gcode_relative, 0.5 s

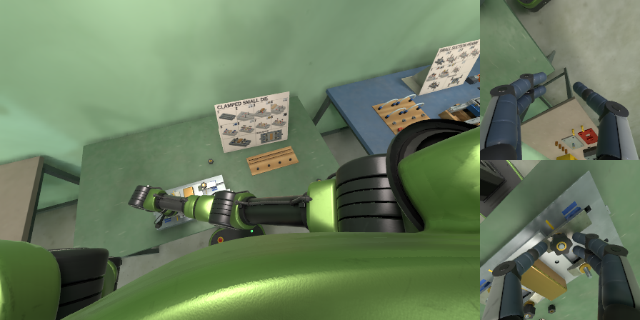R 305 264 93, 6 12 -99, 50 85 14, 38, tips 0 -28 145, 12 27 147, -12 27 147. L 90 718 351, 0 0 -100, -80 60 0, 40, tips 0 29 145, 12 -28 146, -12 -29 147. Base. Camera 92 -10 957, 42 -11 -90, -25 -97 0

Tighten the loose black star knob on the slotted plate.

T1 G91 G1 X1.9 Y2.9 Z-0.4 A-0.1 B-0.1 C62.7 S38.1
T2 G91 G1 X0.0 Y0.0 Z0.0 A0.0 B0.0 C0.0 S40.7
